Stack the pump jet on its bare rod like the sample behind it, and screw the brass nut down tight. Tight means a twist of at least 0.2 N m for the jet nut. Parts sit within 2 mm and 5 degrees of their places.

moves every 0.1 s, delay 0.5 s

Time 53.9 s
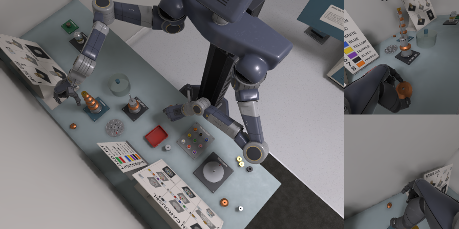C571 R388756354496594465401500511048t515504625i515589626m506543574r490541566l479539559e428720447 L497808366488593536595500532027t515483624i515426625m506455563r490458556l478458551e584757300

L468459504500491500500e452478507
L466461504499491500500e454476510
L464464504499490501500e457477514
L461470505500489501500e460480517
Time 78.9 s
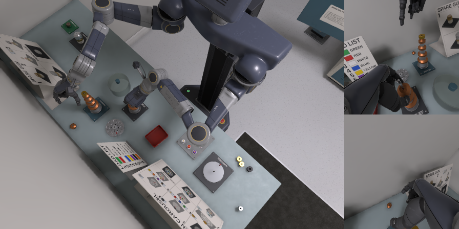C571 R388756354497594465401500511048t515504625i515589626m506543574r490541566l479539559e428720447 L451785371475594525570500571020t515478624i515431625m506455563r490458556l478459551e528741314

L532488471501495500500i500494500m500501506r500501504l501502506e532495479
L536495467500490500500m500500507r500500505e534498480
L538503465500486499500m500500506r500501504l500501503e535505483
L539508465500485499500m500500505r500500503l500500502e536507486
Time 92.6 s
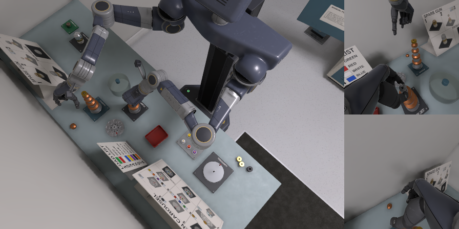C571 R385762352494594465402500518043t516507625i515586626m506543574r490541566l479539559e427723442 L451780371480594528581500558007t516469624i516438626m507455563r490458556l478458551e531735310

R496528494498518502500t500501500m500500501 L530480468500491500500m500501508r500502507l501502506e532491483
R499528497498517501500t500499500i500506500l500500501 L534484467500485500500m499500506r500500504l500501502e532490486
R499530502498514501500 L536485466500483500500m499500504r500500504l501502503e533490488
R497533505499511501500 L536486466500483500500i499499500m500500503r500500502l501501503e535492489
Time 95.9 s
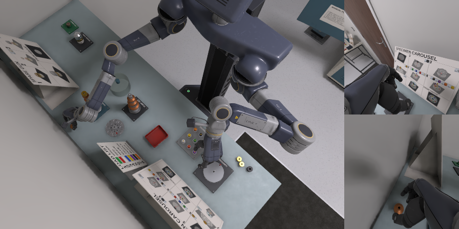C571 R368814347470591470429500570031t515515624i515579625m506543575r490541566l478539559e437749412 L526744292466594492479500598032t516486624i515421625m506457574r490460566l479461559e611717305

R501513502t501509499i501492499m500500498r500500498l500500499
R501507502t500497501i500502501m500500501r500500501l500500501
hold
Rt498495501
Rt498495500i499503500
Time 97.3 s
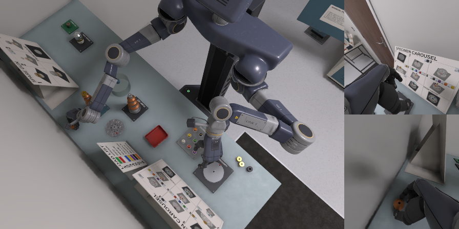C571 R369821348470591470429500570017t515524625i515569626m506543574r490541566l479539560e438752411 L526744292466594493479500598032t516486624i515421625m506457574r490460566l479461559e611717305

Rt502518495i503483495
Rt502518495i503483495m500500497r500500497l501501497
Rm500500497r500500497
Rm500500497l500500498
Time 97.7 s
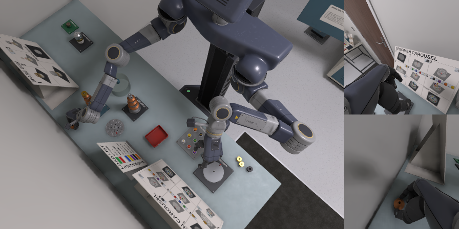C571 R369821348470591470429500570015t515526625i515567626m506544574r490541566l479539560e438752411 L526744292466594492479500598032t516486624i515421625m506457574r490460566l479461559e611717305

R502498501m500500497r500500497l500500498
R507491496
R512483490m500500497r500500497l500501498
R516478486 L501499501
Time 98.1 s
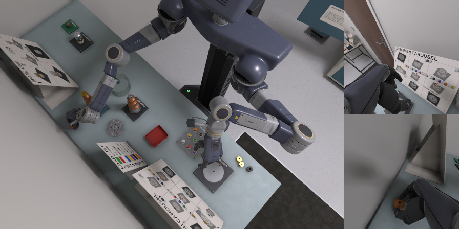C571 R369821348470591470429500570013t515527624i516567625m507544570r490541562l479540556e438752411 L526744292466594492479500598032t516486624i515421625m506457574r490460566l479461559e611717305

R518476485m500500497r500501498l500501498
R519474484
R519475484500499500500e502485488
R521475486500497500500m500501498r499501499l500501499e500485493
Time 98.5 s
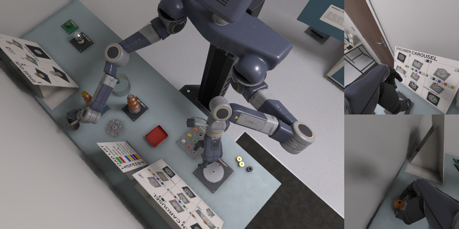C571 R372817345470590470429500570013t515527624i516567625m507544567r490540559l479540554e438751410 L526744292466594492479500598032t516486624i515421625m506457574r490460566l479461559e611717305

R526475488500494499500
R533475491500489499500
R540474493500484500500r500501499
R543473495500482500500e490487516
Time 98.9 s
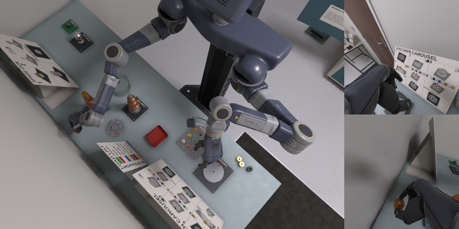C571 R379808339470590470429500570013t515527624i516567625m507544564r491541557l479541552e438747408 L527744292466594492479500598032t516486624i515421625m506457574r490460566l479461559e611717305

R543472497500482500500e491484516
R542472501500482500500e492486516
R542471505500481499500e492485518
R541470511500481499500e492484521
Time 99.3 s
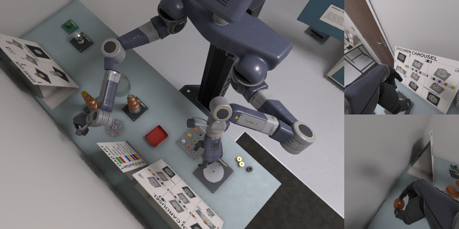C571 R395796332476591465418500557014t515527624i516567625m507545562r490542557l478542551e435740412 L527744292466594492479500598032t516486624i515421625m506457574r490460566l479461559e612717305

R539471516500482500500e493487523
R535472519500482500500e494486526 Le498499499
R532476522500481499500e494489530
R530480527500481499500e495493534
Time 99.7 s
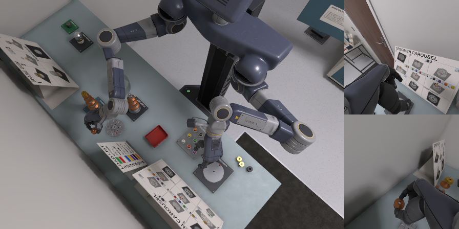C571 R414783332486591460405500532014t515527624i516567625m507545562r490543556l478542551e431733420 L527744292466594492479500598032t516486624i515421625m506457574r490460566l479461559e611717305

R528483532500481499500e496494541
R526488538500481499500e499497546
R524492543500482500500t503517495e502502552
R522495545500483500500e506506556
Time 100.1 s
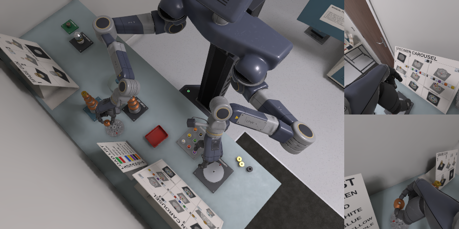C571 R431771340497591458400499505014t515527624i516567625m507545562r490543556l478542551e428727432 L527744292466594493479500598032t516486624i515421625m506457574r490460566l479461559e611717305

R519499544500484499500e512507558
R515500536500487499500
R511501527500490499500
R505501515
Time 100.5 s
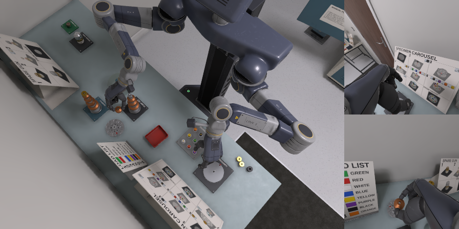C571 R443765356509591459403499477014t515527624i516567625m507545562r490543556l478542551e427725452 L526744292466594493479500598032t516486624i515421625m506457574r490460566l479461559e611717305

R501500505500498500500
hold
hold
hold
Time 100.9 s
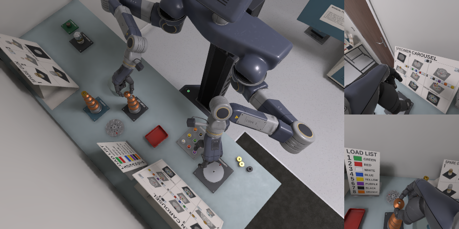C571 R450766372517591462409500458014t516527624i516567626m507545562r490543556l478542551e433729474 L526744292466594492479500598032t516486624i515421625m506457574r490460566l479461559e611717305

hold
R501505501500501499500
R500512501
R500513501
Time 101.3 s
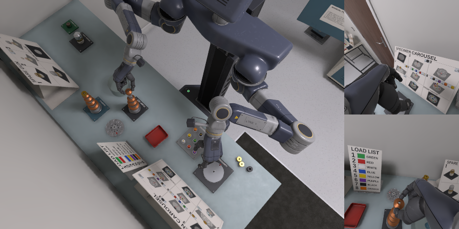C571 R450766373518591462410500456014t516527624i516567626m507545562r490543556l478542551e434730476 L526744292466594492479500598032t516486624i515421625m506457574r490460566l479461559e611717305

R501511501
R501510501
R501509501e500503502
R501511501
R501512501
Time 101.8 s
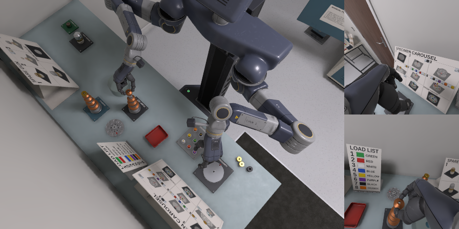C571 R450769373519591462410501457014t516527624i516567626m507545562r490543556l478542551e434733476 L526744292466594492479500598032t516486624i515421625m506457574r490460566l479461559e611717305

R501507501
hold
hold
Rt500513497i501486496
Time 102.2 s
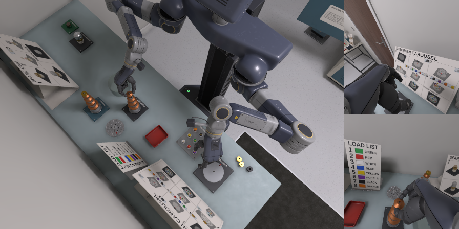C571 R450774373519591462410501457014t516527624i516567626m507545562r490543556l478542551e434735477 L526744292466594492479500598032t516486624i515421625m506457574r490460566l479461559e611718305

Rt500504499i500495499
R500498501t500499500i500501500
R500496502t500498500i501502500
R499491505t500497500i501503500
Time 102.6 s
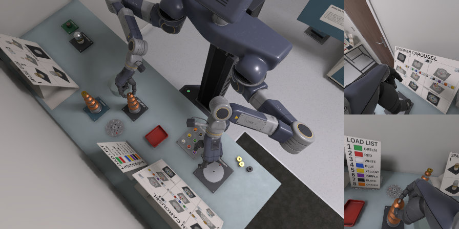C571 R450777373519591462410501457014t517527624i516567626m507545562r490543556l478542551e434736477 L526744292466594492479500598032t516486624i515421625m506457574r490460566l479461559e611717305

R498484507t500496500i500504500
R498476506t500491500i500509500m500499505r500500503l500498504e502483507
R499471504t499492500m500499506r500499504l500499503
R502471498i500505500m500500506r500498507l501498506
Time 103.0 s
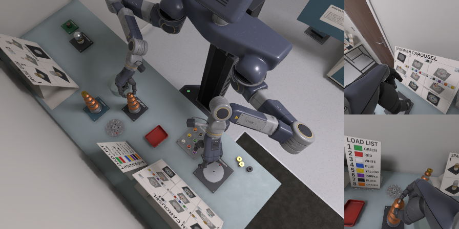C571 R450776373519591462410501457016t516526624i515568626m507545562r490543556l478542551e434736477 L526744292466594492479500598032t516486624i515421625m506457574r490460566l479461559e611718305

R505475493i499502500m500500506r500499504
R504485494m500500506r500501503l500500503
R502495498r500500502l500500502
Rr500500502l500500502
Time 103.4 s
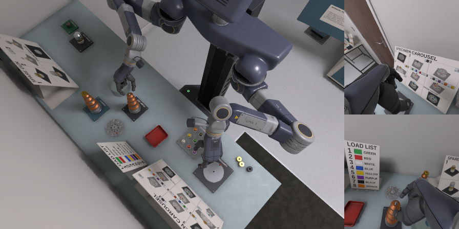C571 R449768375518591462410500457025t516520624i516575626m507544565r490542558l478541553e435730479 L526744292466594492479500598032t516486624i515421625m506457574r490460566l479461559e611717305

hold
Rr500499501
Rr500499501
R500500500
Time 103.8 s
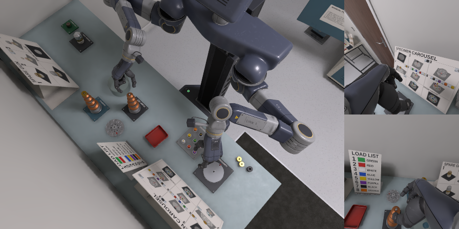C571 R450759373519591462410501457030t516516624i515578626m507544573r490542563l478540557e434726475 L526744292466594492479500598032t516486624i515421625m506457574r490460566l479461559e611717305

R500501500r500500501
hold
hold
hold
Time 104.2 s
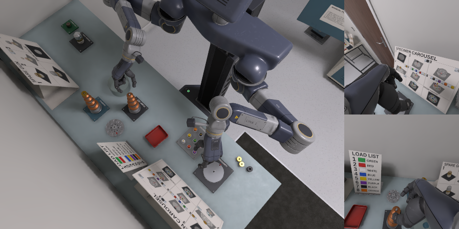C571 R450759373519591462410501457030t516516624i515578626m507544574r490540565l478539559e434726475 L526744292466594492479500598032t516486624i515421625m506457574r490460566l479461559e611717305

Le496506497
Le491516493
Le487523491
Le485525491
hold
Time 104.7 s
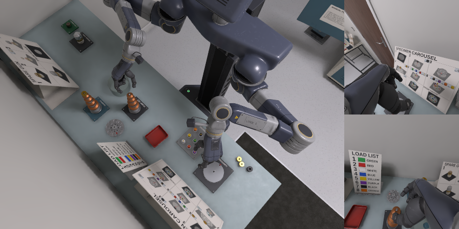C571 R450760373519591462410501457030t516516624i515578626m507544574r490540566l479539559e434726475 L526744292466594492479500598032t516486624i515421625m506457574r490460566l479461559e611717305

hold
hold
hold
hold
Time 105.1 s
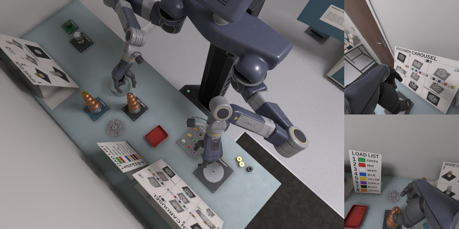C571 R450760373519591462410501457030t516516624i515578626m507544574r490540566l479539559e434726475 L526744292466594493479500598032t516486624i515421625m506457574r490460566l479461559e607726302

hold
B500503500
B499510500
B498520500
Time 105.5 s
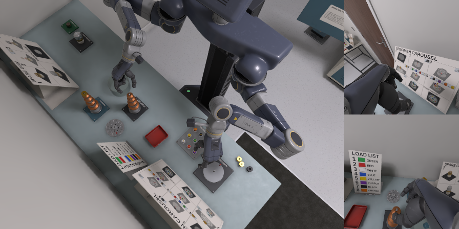C571 R450760373519591462410501457030t516516624i515578626m507544574r490540566l479539559e434726475 L526744292466594492479500598032t516486624i515421625m506457574r490460566l479461559e606727301

B497530500
B496539500
B495546500
B494552500
B494558500
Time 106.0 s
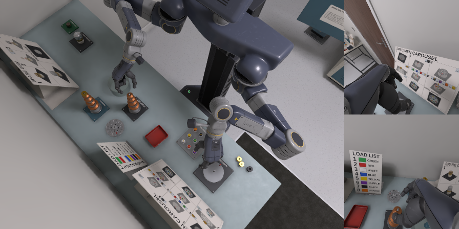C571 R452760371519590462410501457030t516516624i515578626m507544574r490540566l479539559e437726473 L529743290467594492479501598032t516486624i515421625m506457574r490460566l479461559e610727298

B493561500
B493563499
B493564500
B494563500
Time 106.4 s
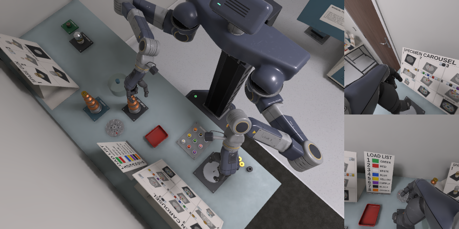C571 R469760357519591462410501457030t516516624i515578626m507544574r490540566l479539559e453726460 L545744276466594492479500598032t516486624i515421625m506457574r490460566l479461559e626727286

B494559500
B494555500
B494549500
B495542499
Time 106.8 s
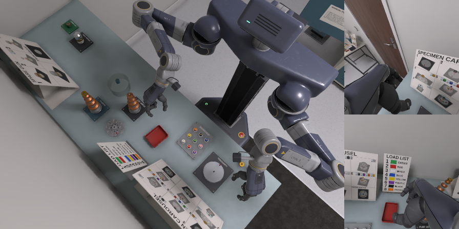C571 R491760340519591462410501457030t516516624i515578626m507544574r490540566l479539559e475726442 L567744259466594492479500598032t516486624i515421625m506457574r490460566l479461559e647727268

B497534500
B498526500
B498516500
hold
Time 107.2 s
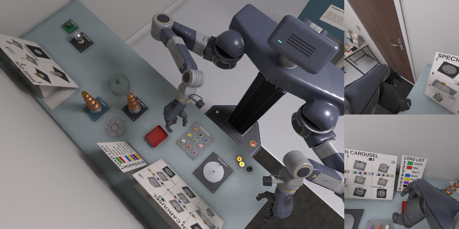C571 R511760323518591462410501457030t516516624i515578626m507544574r490540566l479539559e494726427 L587744242466594493479500598032t516486624i515421625m506457574r490460566l479461559e667727252

hold
hold
hold
R502499499
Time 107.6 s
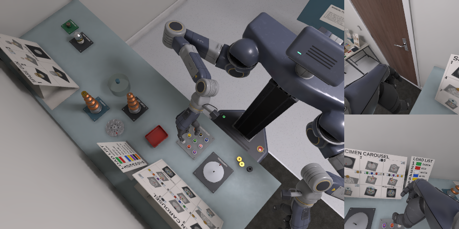C571 R520760316518591462410501457030t516516624i515578626m507544574r490540566l479539559e504726419 L596744235466594493479500598032t516486624i515421625m506457574r490460566l479461559e676727245

hold
hold
hold
hold
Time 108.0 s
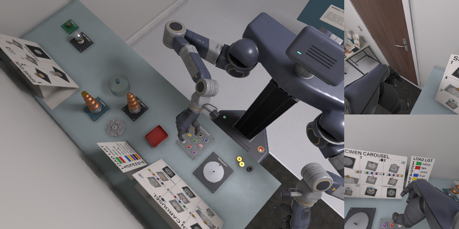C571 R519760317519591462410501457030t516516624i515578626m507544574r490540566l479539559e504726419 L595744236467594492479501598032t516486624i515421625m506457574r490460566l479461559e676727245

hold
hold
Re496518495
Re495534490
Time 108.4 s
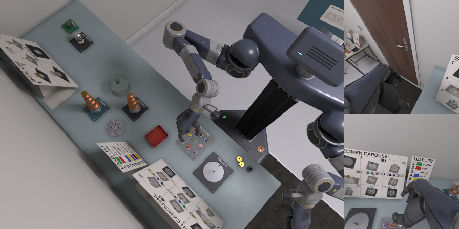C571 R520760316519591462410501457030t516516624i515578626m507544574r490540566l479539559e504726419 L596744235466594493479500598032t516486624i515421625m506457574r490460566l479461559e676727245

Re496537487
Re498536485
Re500535483
Re501534482
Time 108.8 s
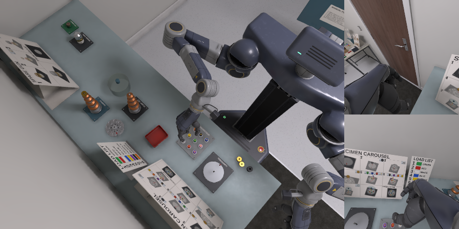C571 R520760317518591462410501457030t516516624i515578626m507544574r490540566l479539559e503729418 L596744235466594493479500598032t516486624i515421625m506457574r490460566l479461559e676727245

Re503532482
hold
Re501506495
hold
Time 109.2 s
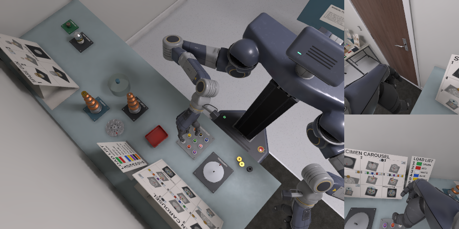C571 R520760317519591462410501457030t516516624i515578626m507544574r490540566l479539559e502745412 L596744235466594493479500598032t516486624i515421625m506457574r490460566l479461559e676727245

hold
R513510498502496502500
R526521495503492504500
R534528493504490505500
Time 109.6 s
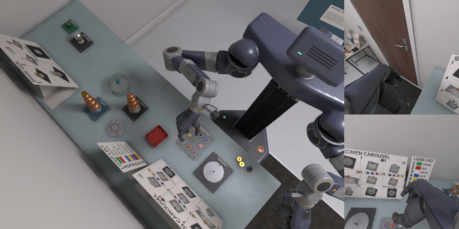C571 R520760316519591462410501457030t516516624i515578626m507544574r490540566l479539559e503754407 L596744235466594493479500598032t516486624i515421625m506457574r490460566l479461559e676727245

R538531492505489505500e497504477
R541533491505488505500e496502472
R541534492505488506500
R541534492505488506500
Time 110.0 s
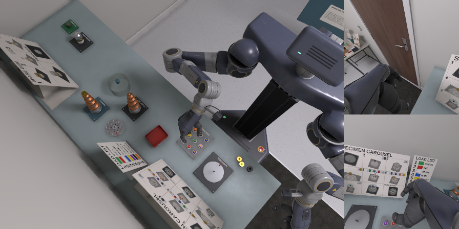C571 R525765315518592465412499452030t516516624i515578626m507544574r490540566l479539559e503755405 L596744235466594492479500598032t516486624i515421625m506457574r490460566l479461559e676727245

R541534492505489505500
R541533492505489505500e507507455
R541533492505489505500e511506454
R542533492505488505500e516509455
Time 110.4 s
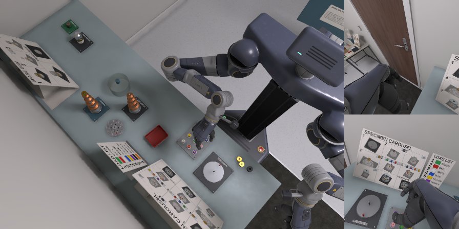C571 R542780312515596476423496437030t516516624i515578626m507544574r490540566l479539559e502757392 L596744235466594493479500598032t516486624i515421625m506457574r490460566l479461559e676727245

R542532492505488506500e521510454
R542531492506488506500e524510456
R541529492506487505500e526509461
R536525493505488505500e524507468
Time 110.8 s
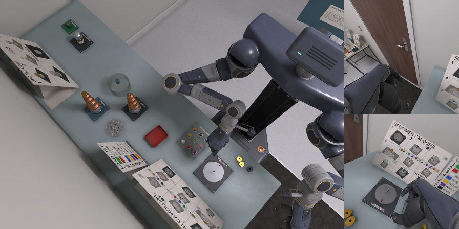C571 R561795308511598486435496424030t516516624i515578626m507544574r490540566l479539559e505761372 L596744235466594492479500598032t516486624i515421625m506457574r490460566l479461559e676727245

R528519495503491504500e520506477
R515510498
R504502501500499500500
hold
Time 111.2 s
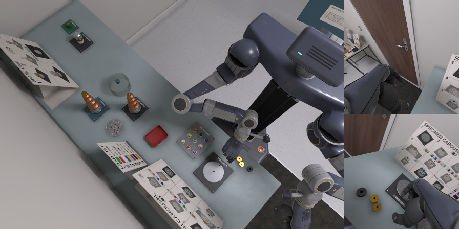C571 R579809304503600496451498413030t516516624i515578626m507544574r490540566l479539559e516765352 L596744235466594493479500598032t516486624i515421625m506457574r490460566l479461559e676727245

hold
hold
hold
R502500495500505500500
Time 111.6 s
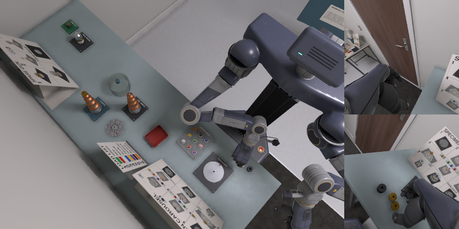C571 R587815302499600500459500409030t516516624i515578626m507544574r490540566l479539559e522767346 L596744235466594493479500598032t516486624i515421625m506457574r490460566l479461559e676727245

R504500488500510500500
R506500486501511500500
R505499488500510499500
R503499494500506500500
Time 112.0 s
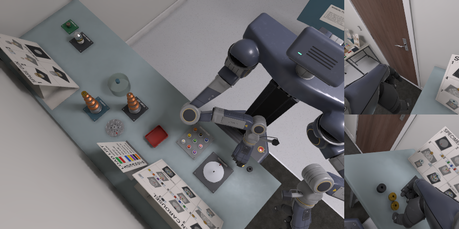C571 R586814302500600500459500409030t516516624i515578626m507544574r490540566l479539559e522767346 L596744235466594493479500598032t516486624i515421625m506457574r490460566l479461559e676727245

hold
R500500501499500500500
hold
hold
